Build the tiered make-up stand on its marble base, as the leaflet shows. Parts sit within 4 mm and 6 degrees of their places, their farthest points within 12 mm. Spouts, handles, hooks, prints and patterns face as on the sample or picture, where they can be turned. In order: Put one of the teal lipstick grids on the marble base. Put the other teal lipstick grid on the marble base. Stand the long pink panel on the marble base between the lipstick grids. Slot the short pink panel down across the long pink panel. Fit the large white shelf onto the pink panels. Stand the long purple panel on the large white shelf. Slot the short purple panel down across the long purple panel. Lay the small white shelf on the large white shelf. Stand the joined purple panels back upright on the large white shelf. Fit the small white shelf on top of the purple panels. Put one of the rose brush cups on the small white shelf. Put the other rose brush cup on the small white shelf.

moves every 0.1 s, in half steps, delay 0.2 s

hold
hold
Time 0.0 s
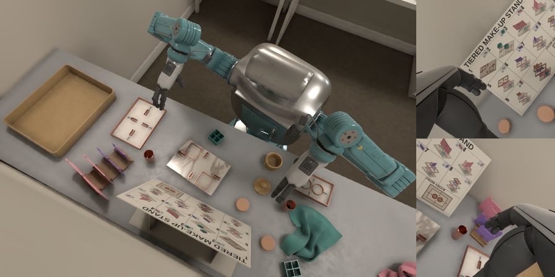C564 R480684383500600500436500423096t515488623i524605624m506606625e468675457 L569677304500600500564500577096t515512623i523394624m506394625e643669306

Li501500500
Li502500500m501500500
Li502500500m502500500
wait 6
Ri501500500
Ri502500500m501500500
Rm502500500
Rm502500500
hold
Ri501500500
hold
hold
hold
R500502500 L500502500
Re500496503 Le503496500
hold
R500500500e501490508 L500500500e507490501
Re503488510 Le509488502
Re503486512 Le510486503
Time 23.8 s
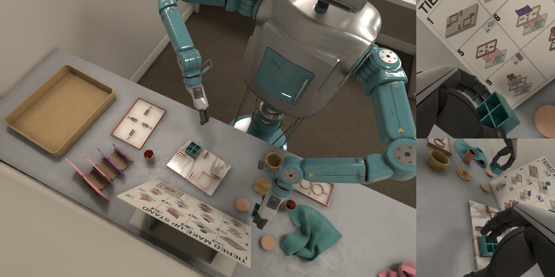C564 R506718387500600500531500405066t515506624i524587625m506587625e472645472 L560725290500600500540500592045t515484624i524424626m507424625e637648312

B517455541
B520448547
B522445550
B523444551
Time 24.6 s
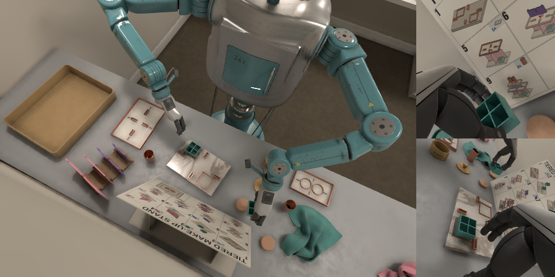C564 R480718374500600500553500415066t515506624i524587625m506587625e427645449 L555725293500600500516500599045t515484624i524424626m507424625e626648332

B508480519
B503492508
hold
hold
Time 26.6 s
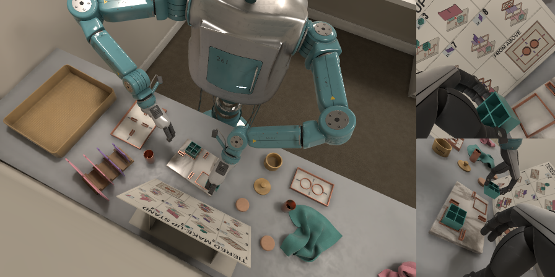C564 R471718368500600500561500421066t515506624i524587625m506587625e411645437 L518729321499600500551501586045t516484625i524424626m506424625e598652337

L498528503e493518502
Le499506502
Lt500483497m500508498
L500500500
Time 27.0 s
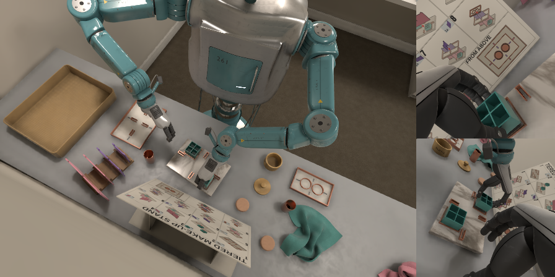C564 R472718367500600500561500421066t515506624i524587625m506587625e411645437 L512737326500600500557500582045t516484625i524424626m506424625e592657338

hold
L500502497500502500500
L500502497501504498500
L500506497
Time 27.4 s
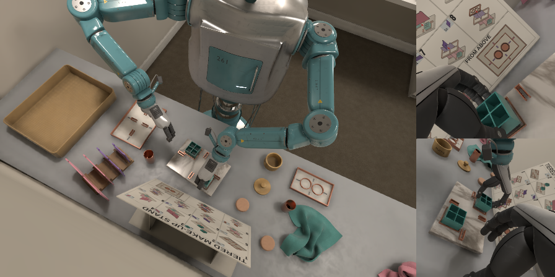C564 R471718367500600500561500421066t515506624i524587625m506587625e411644437 L512737326500600500557500582045t515484625i524424626m506424625e592658338

L498510499
L500512500
L500512500
L500510500
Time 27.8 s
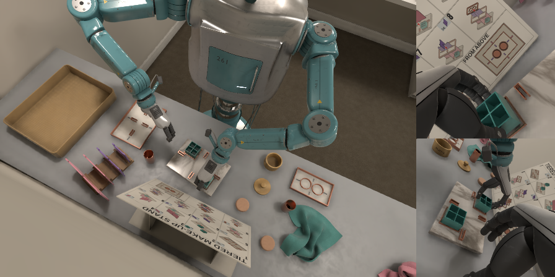C564 R471718367500600500561500421066t515506624i524587625m506587625e411644437 L512739325500600500559499581045t515484625i524424626m506424625e592658338

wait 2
Lt500489498i500505499m500505499
L500500500t500497500i500501500m500501500
Lt500501500i500499500m500499500
Lt500501500i500499500m500499500
Lt500502500i500498500m500498500
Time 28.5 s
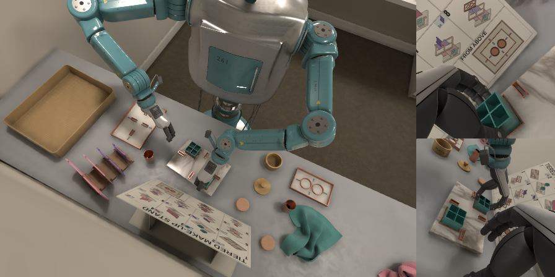C564 R471718367500600500561500421066t515506624i524587625m506587625e411644437 L512740325500600500559500581049t515486625i524422626m506422626e592659338

Lt500502500i500497500m500497500
Lt500504500i500495500m500495500
Lt500503500i500496500
R497500498t500503500i500497500m500497500 L500496500t500501500i500498500m500498500
R479498488500506500500t500509500i500492500m500492500 L500476500
R456494476500516500500t500512500i500488500m500488500 L504456501e511468493
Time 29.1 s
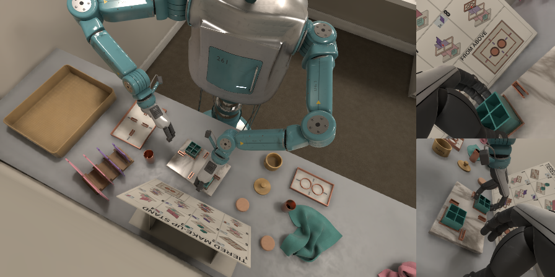C564 R471718367500600500561500421066t515506624i524587625m506587625e411644437 L512740325500600500559499581056t515489625i524418626m506418626e592659338

R434490464500526500500t500511500i500488500m500488500 L529448508500496500500e530460491
R424488458500534500500t500510500i499488500m500488500 L559454515500490500500e553466493
R424488458500538500500t500510500i499495500m500495500 L584472522500484500500e570484498
R428490459500538500500t500508500i500494500m500495500 L597494525500480500500e579496503
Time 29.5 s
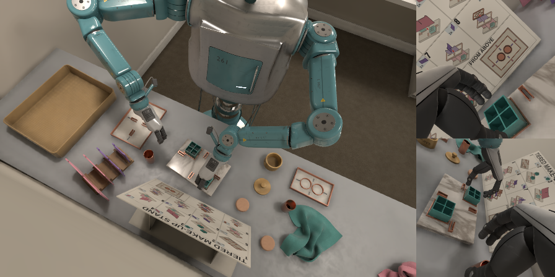C564 R463717363500600500552500415044t515517625i524576625m506576625e411644438 L514733326500600500558500582056t515489625i524418626m506418625e595654337

R433492463499538502500t500503500m500496500 L602508526501478498500
R436492465499538502500i500498500m500498500 L602512526501478498500
R440492466500540500500t500506498i499496499m500496499 L599516526500480500500
R440492466500540500500t500502500i500499500m500499500 L593516524500484500500e572506521
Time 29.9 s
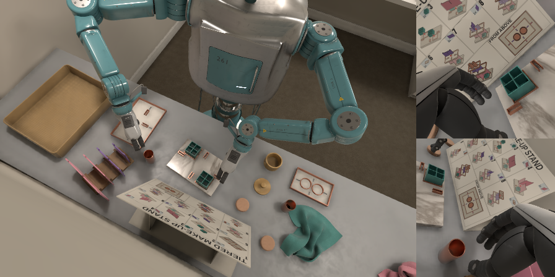C564 R447715354500600500526500404027t515526625i524567626m506568626e411643439 L534730331500600500546500589056t515489625i524418626m506418625e611652338

R442492467499538502500 L572514518501488498500
R442492467499538502500 L549508512
R440492466500538500500i500501500 L525504507501498498500
R440492466500538500500 L509502502
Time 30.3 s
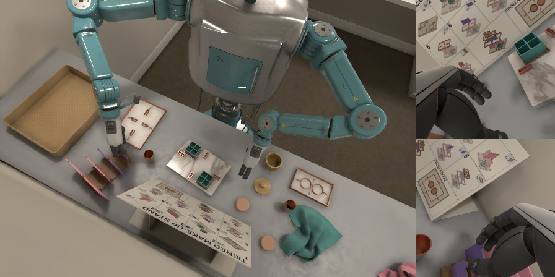C564 R434713346501600500497500400022t515528624i524566625m506566625e411644436 L553732336499600500535500594056t515489625i524418626m506418625e627654343

R437494466500538503500e509490469
R436496465500540503500
R433496463499540502500
R429500460500538500500
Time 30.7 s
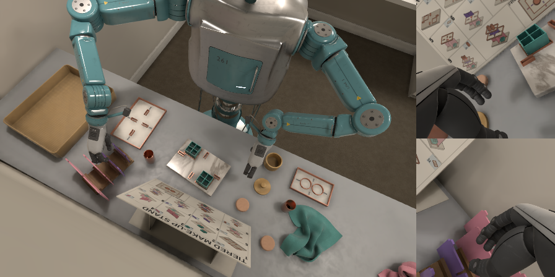C564 R421712339500600500469500405024t515527625i524566625m506566625e413643431 L556733337500600500534500594056t515489625i524418626m506418625e630655344

R422506457500536500500
R424516458499534502500
R447530471499524502500
R472536484499512502500
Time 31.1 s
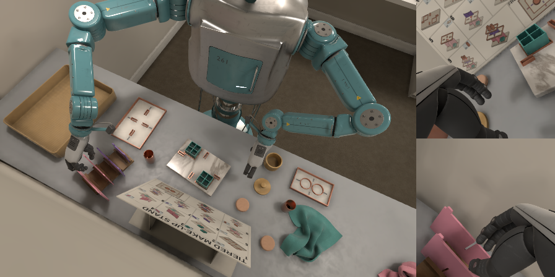C564 R404712329501600500440501420024t515527625i524566625m506566625e418645418 L556733337500600500534500594056t515489625i524418626m506418625e629654344

R489526494
hold
R501500498500500500500
hold
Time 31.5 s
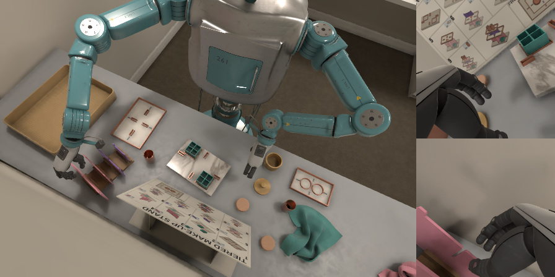C564 R398718326500600500434500425024t515527625i524566625m506566625e420648414 L556733337500600500534500594056t515489625i524418626m506418625e629654344

hold
R502512501t500504500i500497500m500497500
R502524501t500506500i500495500m500495500
R500530500i500495500m500495500
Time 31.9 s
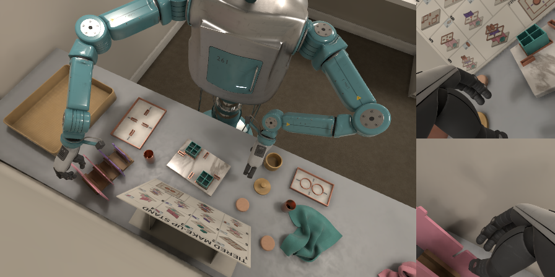C564 R398718326500600500434500425024t515527625i524566625m506566625e421649414 L556733337500600500534500594056t515489625i524418626m506418625e629654344

R500530500t500505500i500495500m500495500
R500528500t500505500i500495500m500495500
R500524500t500505500i500495500m500495500e505506491
R500514500t500505500i500494500m500494500
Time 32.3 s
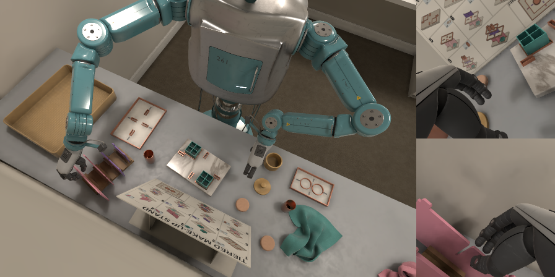C564 R399724326500600500434500425011t515534625i524560626m506560626e422652413 L556733337500600500534500594056t515489625i524418626m506418625e629654344

Rt500505500i500494500m500494500
Rt500506500i500494500m500494500
Rt500505498i499498499m500498498
Rt501512495i498496497m500496496
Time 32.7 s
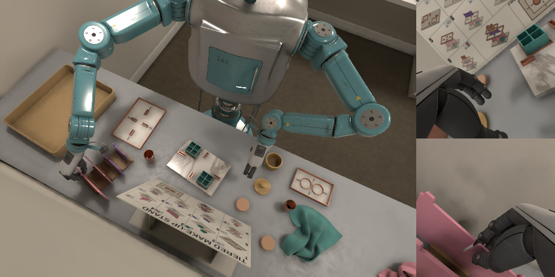C564 R399727326500600500434500425002t515538625i524555626m506555626e422652412 L556733337500600500534500594056t515489625i524418626m506418625e629655344

Rt502518492i498494496m500494495
Ri498493497m500493496
Ri498492497m499492496
hold
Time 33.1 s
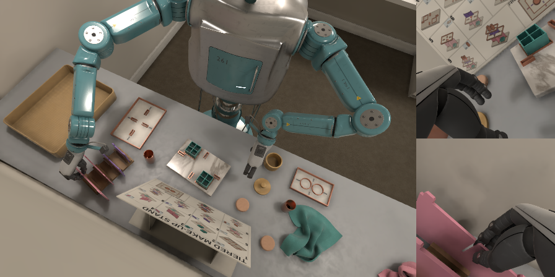C564 R399727326500600500434500425000t515540624i524554625m506554625e422652412 L556733337500600500534500594056t515489625i524418626m506418625e629655344

hold
R500482500
R500464500
R500450500
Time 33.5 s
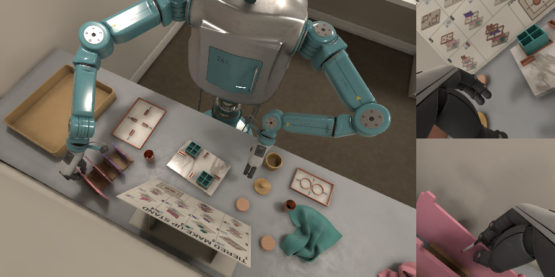C564 R399726326500600500434500425000t515541624i523555625m506554625e422652412 L556733337500600500534500594056t515489625i524418626m506418625e629655344

R502444501
R502426504
R506406505
R510396510500498500500e489450524
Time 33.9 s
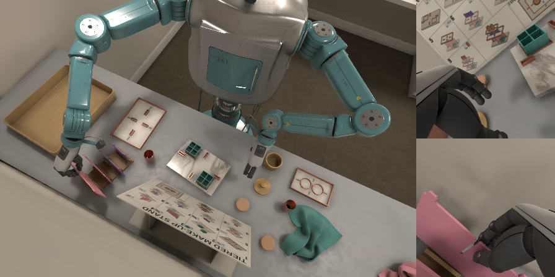C564 R399715326500600500434500425000t515541624i523555625m506554625e420648414 L556733337500600500534500594056t515489625i524418626m506418625e629655344

R518400519e489448527
R530410533500498500500
R543424546
R560456557501498498500
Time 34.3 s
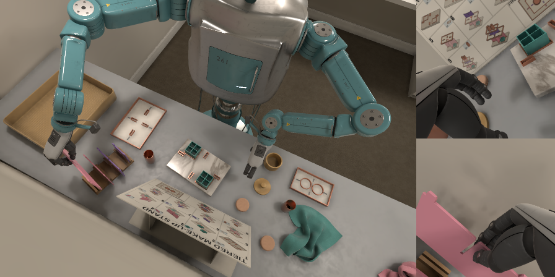C564 R402694329500600500434500424000t515541624i523555625m506554625e418638420 L556733337500600500534500594056t515489625i524418626m506418625e629654344

R575490561501496498500
R588512546
R597518525500498500500e501496496
R601520500501498498500e510490467
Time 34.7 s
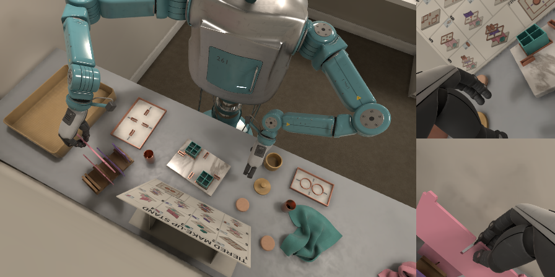C564 R415687341500600500436500423000t515541624i523555625m506554625e414634431 L556733337500600500534500594056t515489625i524418626m506418625e629654344

R602520483501498498500e520494445
R598520472501498498500e526496434
R589516468e531498431
R569510470500498500500e527496445
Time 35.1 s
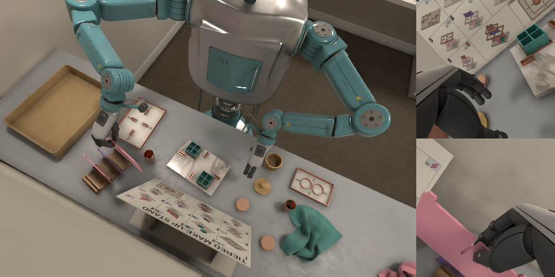C564 R439691340500600500437500422000t515541624i523555625m506554625e417633422 L556733337500600500534500594056t515489625i524418626m506418625e629655344

R547508478
R524504488
R508502496
hold
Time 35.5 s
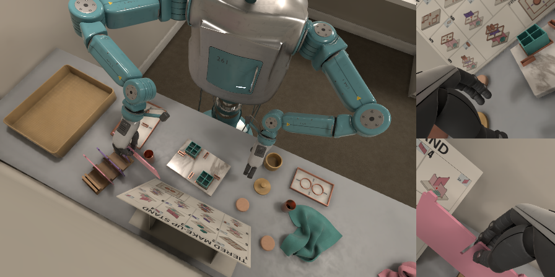C564 R450693335500600500438500422000t515541624i523555625m506554625e422632414 L556733337500600500534500594056t515489625i524418626m506418625e629654344

hold
hold
R500490500t501515494i499491497e498510503 L500492500e513514510
R500478500e496516505 L500478500e523524523
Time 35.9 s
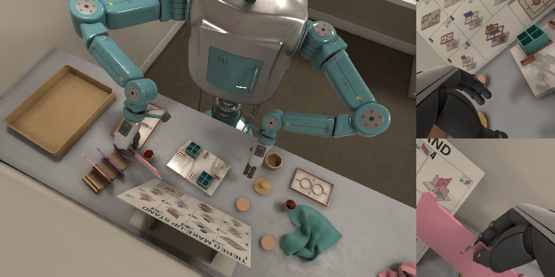C564 R450693335500600500438500422000t515541624i523555625m506554625e422632413 L556733337500600500534500594056t515489625i524418626m506418625e629655344

R500464503e497512508 L502466501497500500500e527518531
R500452503e501502508 L502454501e524504531
R499444502e504494505 L500446500e519496530
R500452500e505488504 L500452500e513488525
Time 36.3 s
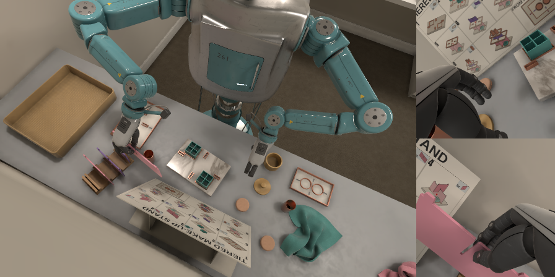C564 R451687335500600500438500422000t515540624i524554626m506554625e422634414 L556727337500600499534501594056t515489625i524418626m506418625e633658348

R500456500e506484505 L500456500e508484522
R500458500e506482505 L500458500e507482521
R500458500e508480503 L500460500e505480519
R501460498e508478503 L500460500e504478518
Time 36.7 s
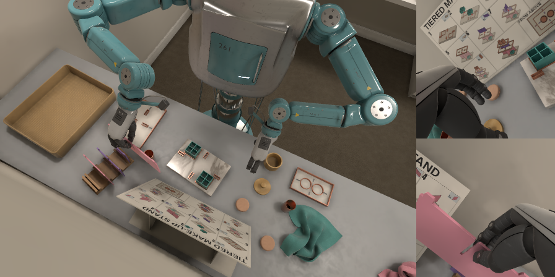C564 R450676336500600500438500422000t515540624i524554626m506554625e423632415 L556716337500600499534501594056t515489625i524418626m506418625e637655353

R500460500e508478503 L500458500e504478518
R500458500e508480503 L500458500e504480518
R500458500e509482502 L500460500e504482518
R498462499e509486502 L500462500e502484520
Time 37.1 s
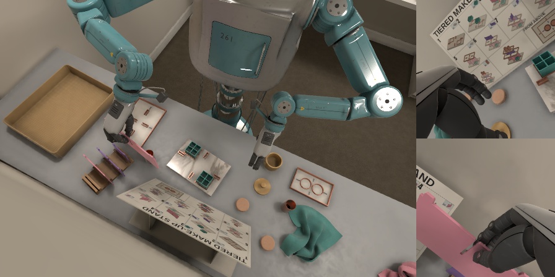C564 R450666335500600500438500422000t515540624i524554626m506554625e424626416 L556706337500600499534501594056t515489625i524418626m506418625e638649358

R500464497e510490500 L500464500e501488521
R501470498e512494501 L500470500e502494524
R500482500e512504501 L500482500e500504526
Re510514500 L500494500503500500500e500512520
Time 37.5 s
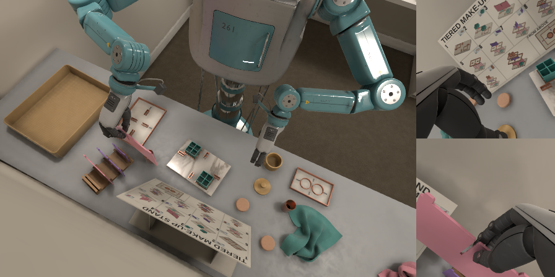C564 R450659335500600500438500422000t515540624i524554626m506554625e426624416 L556699337500600499534501594056t515489625i524418626m506418625e638647362

L500500500
hold
hold
Rm500493497
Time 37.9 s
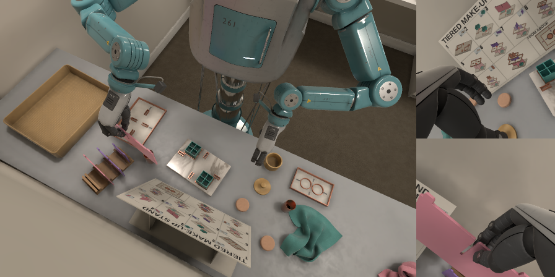C564 R450658335500600500438500422000t515540624i524554626m506554625e428626416 L556698337500600501534499594056t515489625i524418626m506418625e638648366

R508504503
R525518504
R545534507
R568550510498498499500
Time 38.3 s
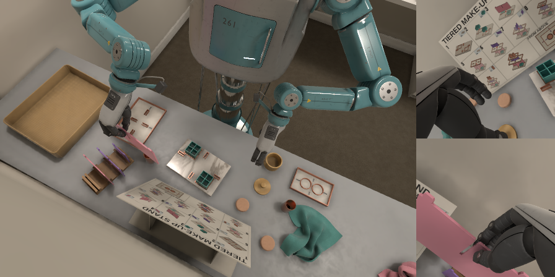C564 R451659336500600500438500422000t515540624i524554625m507554625e428626416 L556698337500600501534499594056t515489625i524418626m506418625e638648366

R581560513497496500500
R585566515497496500500
R585566515496498499500
R586568514496498499500
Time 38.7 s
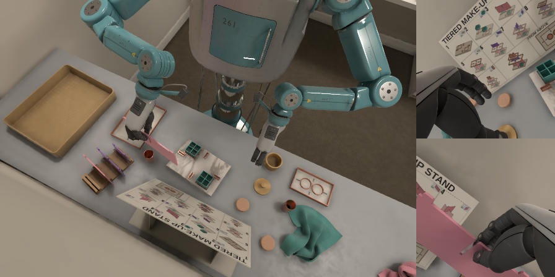C564 R466670338500600499439499421000t515540624i524554625m507554625e432633413 L556698337500600501534499594056t515489625i524418626m506418625e638648366

R586568514496496499500e541540484
R583572514e542538485
R576576513497496498500
R571582512496496499500
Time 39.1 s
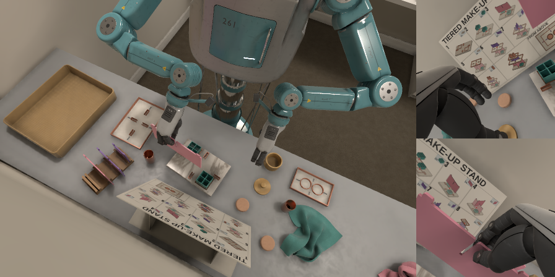C564 R484685341500600495441497419000t515540624i524554625m507554625e441642410 L556698337500600501534499594056t515489625i524418626m506418625e638648366

R564586512
R551590509497498500500
R535584504e534532506
R516568502498498499500e521520506
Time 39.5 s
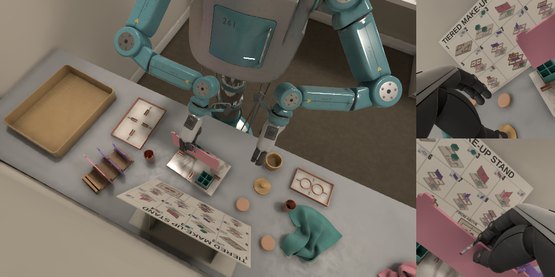C564 R500706344501600493443495418000t515540624i524554625m507554625e453655409 L556698337500600501534499594056t515489625i524418626m506418625e638648366

R504546501e509514507
R502522501
hold
hold
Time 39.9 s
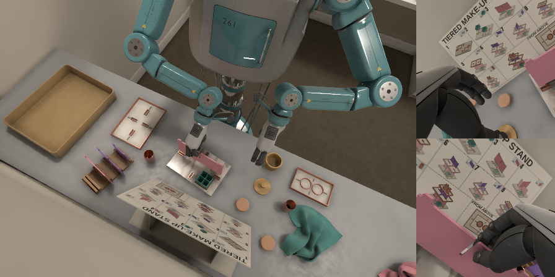C564 R502717344501600493443495418000t515540624i524554625m507554625e457658410 L556698337500600501534499594056t515489625i524418626m506418625e638648366

R499508502499502502500
R499518502498504503500
R499522502498504503500
R500520500498504503500
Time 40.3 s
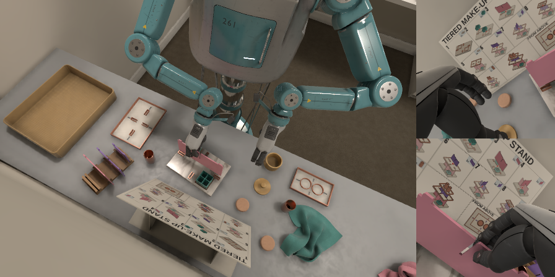C564 R502719345500600492442493419000t515540624i524554625m507554625e458659411 L556698337500600501534499594056t515489625i524418626m506418625e638648366

R500514500t502515494m499492496
hold
hold
hold
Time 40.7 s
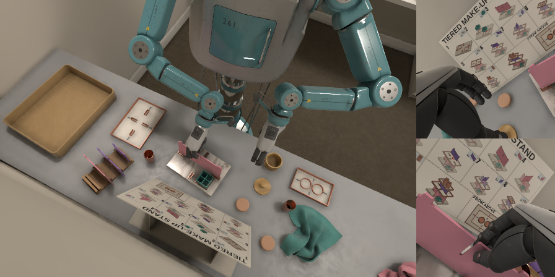C564 R502722344498600491441492420000t515540624i524554625m507554625e459661411 L556698337500600501534499594056t515489625i524418626m506418625e638648366

hold
R500502500
R500506500
R500508500
R500510500
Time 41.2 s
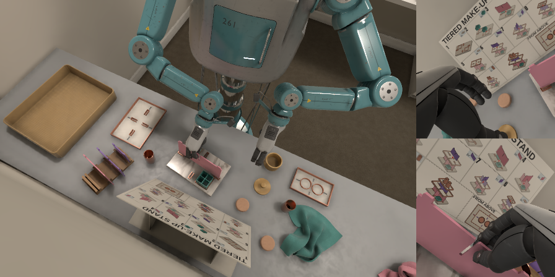C564 R502722344498600491441492420000t515540624i524554625m507554625e460661411 L556698337500600501534499594056t515489625i524418626m506418625e638648366

R500510500
R500510500
R500512500
R500514500502500501500
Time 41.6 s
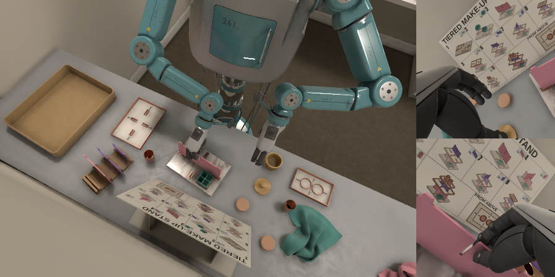C564 R502724344498600491441492420000t515540624i524554625m507554625e460661412 L556698337500600501534499594056t515489625i524418626m506418625e638648366

R503514500
hold
R500508503
hold
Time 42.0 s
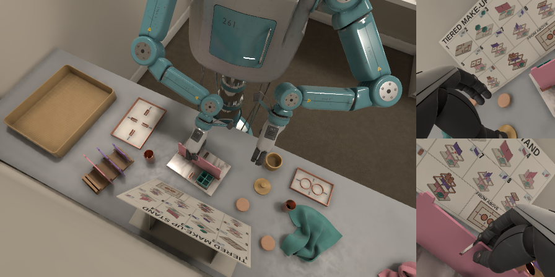C564 R502726344498600491441491420000t515540624i524554625m507554625e461662412 L556698337500600500534499594056t515489625i524418626m506418625e638648366

L500500500
Rt502511496i498494497m499494497
Rt501504499i499498499m500498499
R500504500t500499500i500501500m500501500
Rt500499500i500501500m500501500
Rt500498500i500502500m500502500
Rt500498500i500503500m500502500
